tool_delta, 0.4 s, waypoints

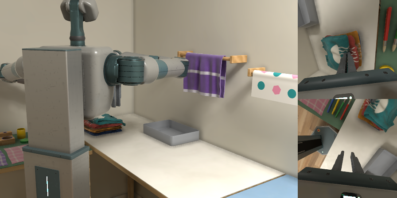R -177 395 1768, 0 100 -1, 56 1 83, 28. L -355 537 2003, 41 86 31, -69 51 -52, 4. Base. Camera 631, 0 20 98, 100 -1 0

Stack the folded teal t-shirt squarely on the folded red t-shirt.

R500500500 L500499492499500500496 B500500500
